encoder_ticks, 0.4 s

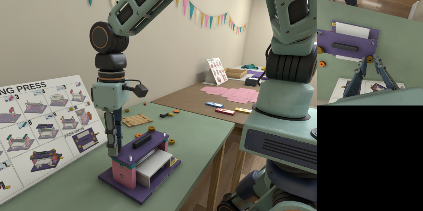R joints -80 45 -51 104 44 53 162, 387 335 928, 0 1 -100, -45 89 1, 24. Torso joints 386. Base. Camera 43 638 1203, 53 -79 -33, -83 -56 3
1134,2561,1467,3232,2554,2651,3893,24,386,0,0,2048

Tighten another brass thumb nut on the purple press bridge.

1127,2568,1455,3232,2565,2656,3952,0,385,0,0,2048
